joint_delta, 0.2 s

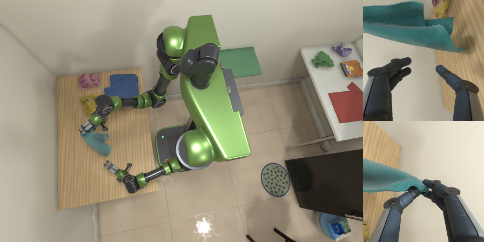R joints -17 10 123 6 -105 -9, 600 -23 451, 81 45 -38, 33 19 93, 0, tips 0 -8 145, 12 6 147, -12 4 146. L joints 14 -10 103 33 -75 -63, 534 151 252, 69 -70 -21, -15 14 -98, 49, tips 0 34 145, 12 -33 146, -12 -33 147. Torso joints 818. Base. Camera 210 297 1524, -14 -27 -95, -98 19 9

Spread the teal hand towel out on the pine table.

R500500500500501499500t500531480i500473485m500476486 L500500500500500500501t500500500i500500500m500500500 B500500500
